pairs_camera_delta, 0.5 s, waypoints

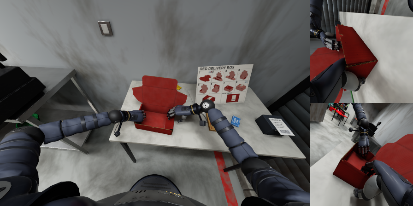R 131 111 687, -25 60 76, -94 -33 -5, 53, tips 15 15 125, 21 83 125, 4 85 125, -12 83 122, -28 82 109. L -113 99 744, -1 -2 100, -99 -16 -1, 4, tips 14 -42 123, 21 -60 123, 4 -61 124, -12 -60 121, -27 -63 109. Base. Camera 647, 0 -66 -75

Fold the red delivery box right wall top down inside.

R: position x=-7 y=+3 z=+10 rotation rx=-2.2 ry=+6.7 rz=-8.8 grip=-15 thumb thumb_x=+0 thumb_y=+7 thumb_z=+0 index index_x=+0 index_y=-9 index_z=+0 middle middle_x=+0 middle_y=-7 middle_z=+0 ring ring_x=+0 ring_y=-1 ring_z=+0 little little_x=+0 little_y=-5 little_z=+0 | L: position x=-5 y=+4 z=+8 rotation rx=+2.0 ry=+1.2 rz=+0.0 grip=-4 thumb thumb_x=+5 thumb_y=-32 thumb_z=-18 index index_x=-1 index_y=+13 index_z=-5 middle middle_x=+1 middle_y=+6 middle_z=-3 ring ring_x=+1 ring_y=+5 ring_z=-2 little little_x=+0 little_y=-1 little_z=+0 | base forward=+0 left=+0 turn_left=+0.0
